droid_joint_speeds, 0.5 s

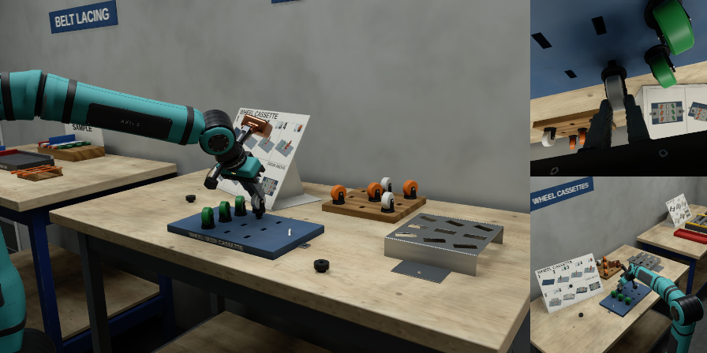R joints 8 -11 117 27 43 -45, 658 -12 92, 57 23 -79, -38 93 0, 17. Camera 89 -1094 420, 47 85 -23, 87 -49 -4

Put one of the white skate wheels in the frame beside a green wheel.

[0.00, 0.01, 0.04, 0.02, -0.04, -0.03, 1.00]
